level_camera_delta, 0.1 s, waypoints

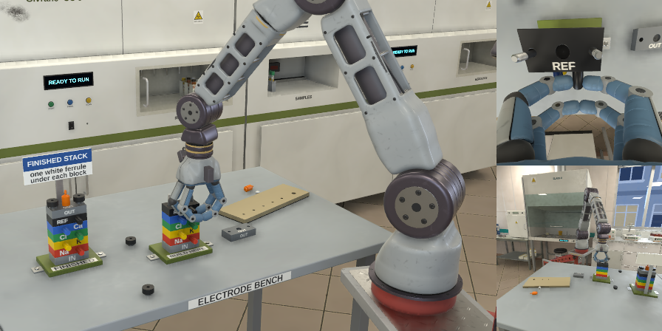R -91 598 1385, 0 100 2, 84 -1 54, 9, tips 20 -14 131, 18 12 131, -18 7 131, -18 -7 130. Base. Camera 699, 1 32 95, 100 -3 0

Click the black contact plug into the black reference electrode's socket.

R500500500500500500507t500495499i500505499m500504498r500496498 B500500500
